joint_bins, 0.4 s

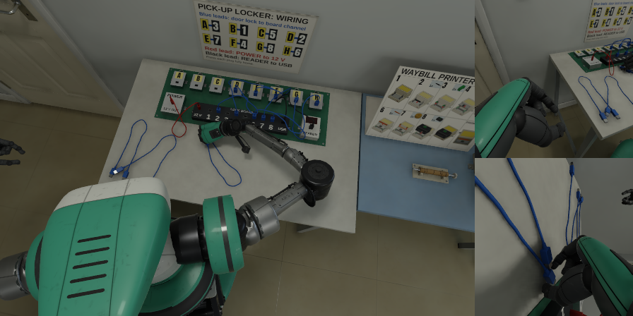R joints 77 73 -89 110 121 -37 -113, 489 -186 13, 57 21 -80, -34 94 0, 15, tips 14 25 124, 15 68 126, 7 43 74, -10 40 66, -21 39 60. L joints 75 98 -63 88 144 -74 -26, 423 431 215, -19 -58 -79, -92 38 -6, 9, tips 15 -29 124, 15 -64 126, 7 -43 74, -10 -40 66, -21 -39 59. Torso joints 206. Base. Camera 12 -231 1061, 31 -6 -95, -17 -98 0

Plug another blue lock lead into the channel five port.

128 128 128 128 128 128 128 9 128 132 128 129 124 128 128 128 128 128 128 128 128 128 128 128 128 128 128 128 128 128 25 128 128 128 128 128 128 128 128 128 128 128 128 128 128 128 128 128 128 128
